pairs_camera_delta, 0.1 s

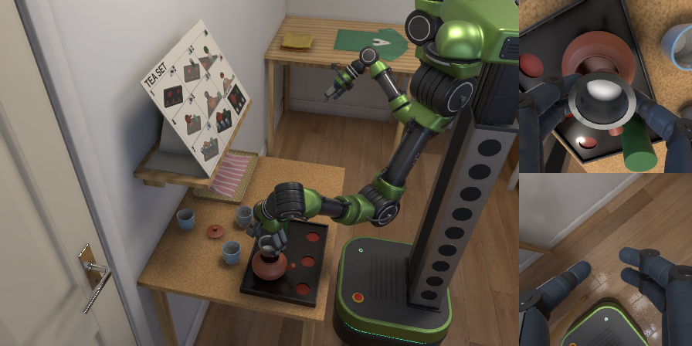R 301 -324 1835, -33 43 84, 74 -43 51, 28, tips 0 -23 146, 12 22 146, -12 22 147. L 23 207 1247, 0 77 64, -73 -44 53, 40, tips 0 28 145, 12 -29 147, -12 -29 146. Base. Camera 1070, 0 -77 -64

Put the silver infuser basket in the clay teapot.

R: position x=+0 y=+0 z=+0 grip=-1 thumb thumb_x=+0 thumb_y=+0 thumb_z=+0 index index_x=+0 index_y=+0 index_z=+0 middle middle_x=+0 middle_y=+0 middle_z=+0 | L: position x=+4 y=+4 z=-3 rotation rx=-0.2 ry=+0.2 rz=-0.3 grip=-15 thumb thumb_x=+0 thumb_y=-5 thumb_z=-1 index index_x=+0 index_y=+5 index_z=-1 middle middle_x=+0 middle_y=+5 middle_z=-1 | base forward=+0 left=+0 turn_left=+0.0
